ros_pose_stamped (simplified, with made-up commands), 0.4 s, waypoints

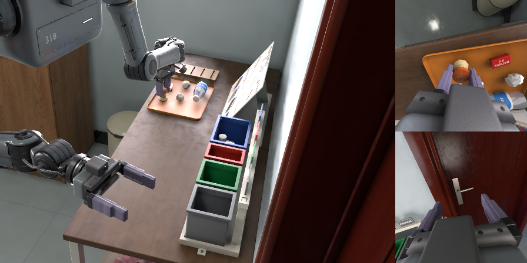R 438 -246 1168, 100 0 -4, 0 -100 0, 94. L 6 630 829, 0 0 -100, 14 99 0, 39. Base. Camera 775 -765 1797, -31 74 -59, 89 44 9
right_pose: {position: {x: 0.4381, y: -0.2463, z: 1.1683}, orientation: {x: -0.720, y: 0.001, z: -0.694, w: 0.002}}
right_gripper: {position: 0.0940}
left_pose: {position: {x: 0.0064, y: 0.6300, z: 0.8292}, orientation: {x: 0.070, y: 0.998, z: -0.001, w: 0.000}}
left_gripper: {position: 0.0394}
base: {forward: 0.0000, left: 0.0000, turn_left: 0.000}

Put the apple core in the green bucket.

right_pose: {position: {x: 0.4380, y: -0.2463, z: 1.1683}, orientation: {x: -0.720, y: 0.001, z: -0.694, w: 0.002}}
left_pose: {position: {x: 0.0062, y: 0.6306, z: 0.8411}, orientation: {x: 0.070, y: 0.998, z: 0.000, w: 0.000}}
left_gripper: {position: 0.0297}
base: {forward: -0.0001, left: -0.0003, turn_left: 0.000}
